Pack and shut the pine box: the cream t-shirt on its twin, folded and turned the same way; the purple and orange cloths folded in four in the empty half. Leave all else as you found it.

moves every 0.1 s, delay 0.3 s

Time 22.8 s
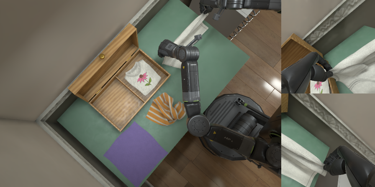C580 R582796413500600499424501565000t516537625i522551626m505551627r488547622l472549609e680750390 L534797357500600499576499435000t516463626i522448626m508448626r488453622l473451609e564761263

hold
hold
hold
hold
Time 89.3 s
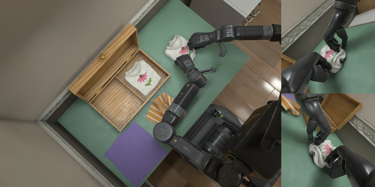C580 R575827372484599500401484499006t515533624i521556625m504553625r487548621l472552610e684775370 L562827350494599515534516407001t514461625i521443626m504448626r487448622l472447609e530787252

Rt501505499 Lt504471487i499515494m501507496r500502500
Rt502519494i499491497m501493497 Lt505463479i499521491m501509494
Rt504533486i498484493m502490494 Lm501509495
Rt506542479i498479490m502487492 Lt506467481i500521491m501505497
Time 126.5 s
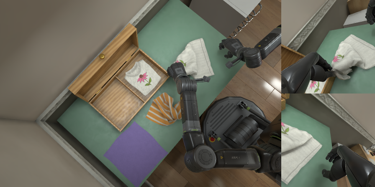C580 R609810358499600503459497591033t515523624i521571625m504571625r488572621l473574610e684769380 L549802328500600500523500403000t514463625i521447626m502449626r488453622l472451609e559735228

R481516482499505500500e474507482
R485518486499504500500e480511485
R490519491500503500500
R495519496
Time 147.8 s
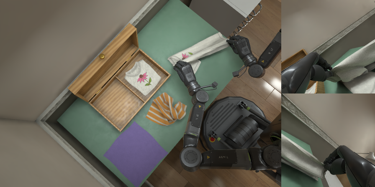C580 R621812374471574561468432566000t515542624i522551626m504548626r488547621l472549609e686756382 L556812343471573562532568434000t514462625i522447626m501449626r488453621l472451609e557771224

R506513487e460474478 L507513486
R506511487e458471474 L507513486
R507511486e462481472 L507512486
R507510487e468489474 L507510487
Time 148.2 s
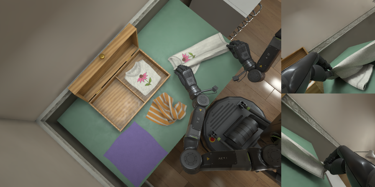C580 R623818370471573561468432566000t514542624i522551626m504548626r488547621l472549609e676752377 L558818338471573562532568434000t514462625i522447626m501449626r488453621l472451609e558775220

R508509488500501500500e473494477 L507509488
R507509489e478498480 L507509489
R505507491500500500500e482499482 L505507491
R503504494e489501488 L503503494
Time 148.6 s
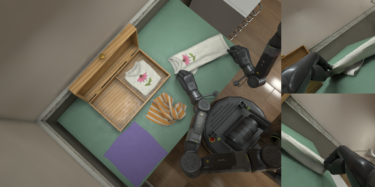C580 R626823365471573562469432566000t514542624i522551626m504548626r488547621l472549609e663747367 L560823333471573562532568434000t514462625i522447626m501449626r488453621l472451609e559777216

L502501498
hold
hold
hold
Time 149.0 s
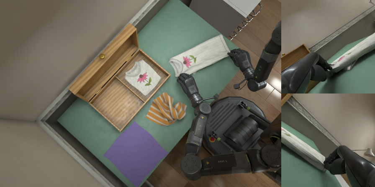C580 R627825362471573562469432566000t514542624i522551626m504548626r488547621l472549609e658746362 L561825330471573562532568434000t514462625i522447626m501449626r488453621l472451609e560778215

Rt505535481 Li497524489m504512494
Rt504524488i498487494m501497497r499505501l499505500 Lt504471487i498514494m503506496r499495501l499495501
Rt502502497i499504499m500510499r500511501l498513501 Lt502494496i499496500m501492499r500490500l499486501
Rt500485500i499515500m500518500r499523502l499518500 Lt500511499i500487499m499486499r499481500l500481500
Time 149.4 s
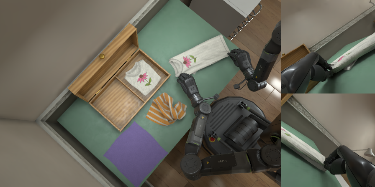C580 R627825362471573562468432566000t514542624i522551626m504548626r488547621l472549609e658746362 L561825330471573562532568434000t514462625i522448626m503448627r488453621l472451609e560778215

Rt500482501i498517500m500514500r500517500l501512500 Lt501515499i501485499m500487499r500484501
Rt500483501i498514499m500512500l501507499 Lt500516500i500486498m500489499r500489500l501494499
Rt500493500i499505499m500505500l501505499 Lt500506500i500494500m500496500l501496499
Rt500499500m500502500 Li500499500
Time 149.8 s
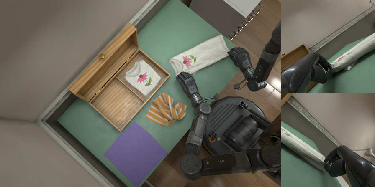C580 R627825362471573562468432566017t515531624i522564626m504564625r487567623l471566610e658746362 L561825330471573562532568434018t515469624i521437626m504436625r487436622l472433610e560778215

Li500502500
Lt500499500
Li500501500
hold
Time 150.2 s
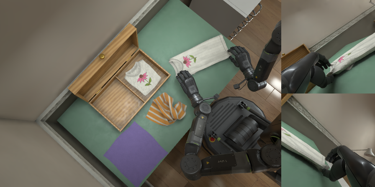C580 R627825362471573562468432566028t515525624i521569625m504569625r487569622l472571609e658746362 L561825330471573562532568434028t515475624i521432625m504431625r487432622l472429609e560778215

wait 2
L501498499
R503496497498500499500 L502495497498500499500
R504492494496500498500e509495508 L504491494496500498500
R506487491494500497500e515494513 L506487491493500498500
R506485491492500497500e521494518 L506485490492500497500
R505484494492497496500e524490518 L506484492492499496500
R504484499493494496500e529487520 L505483495493497496500
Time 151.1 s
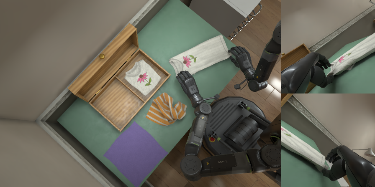C580 R628823360473576559467435568028t515525624i521569625m504569625r487569622l472571609e661745365 L562823329472576559533565432028t515475624i521432625m504431625r487432622l472429609e559774213

R503483504494492496500e532483518 L505482498493496497500
R502482507494491496500e534476515 L505481500493496496500
R501480507494490495500e537471513 L504480501493495496500e497489505
R502480507493489495500e544474514 L504480500493495496500e497483511
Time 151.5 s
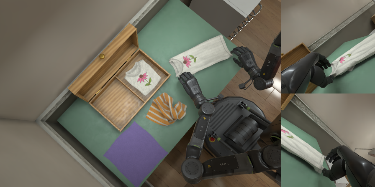C580 R629817358474583549460444573028t515525624i521569625m504569625r487569622l472571609e672740373 L564817325475583550538556426028t515475624i521432625m504431625r487432622l472429609e558767213

R502481506493489495500e550482515 L505481499493495496500e497479513
R502481507494489495500e553489516 L505479500493495496500
R502480507494489495500e554493513 L505480500493495496500
R502481507494489496500e554497511 L504480500494495496500
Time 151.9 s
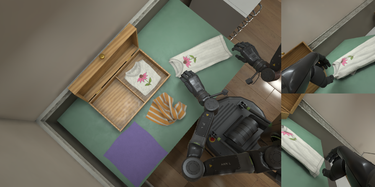C580 R630810361474589538446454571028t515525624i521569625m504569625r487569622l472571609e689730379 L565810325477589540546546424028t515475624i521432625m504431625r487432622l472429609e557760216

R502483506494490496500e549500508 L504483500494495496500
R501482506494491496500e542503504 L503482500494495497500
R501485505495492496500e535503503 L503485500494496497500
R501486505496492497500e530503501 L503486500495496497500
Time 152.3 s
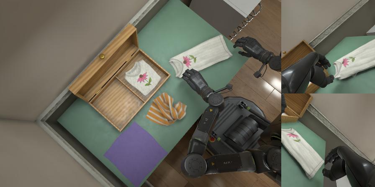C580 R630803363476593527433464565028t515525624i521569625m504569625r487569622l472571609e709728383 L567803325480593531554536424028t515475624i521432625m504431625r487432622l472429609e556754220

R501488504496493497500 L503488499496497498500
R501490503497495498500 L503491499497498498500
R500493501498497499500 L502493499
hold
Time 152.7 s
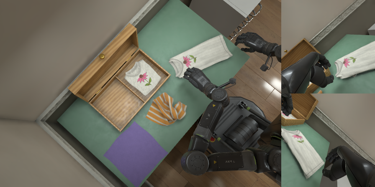C580 R630797365478596518424472558028t515525624i521569625m504569625r487569622l472571609e721729384 L568798325483596522560528425028t515475624i521432625m504431625r487432622l472429609e556749224

hold
hold
hold
hold
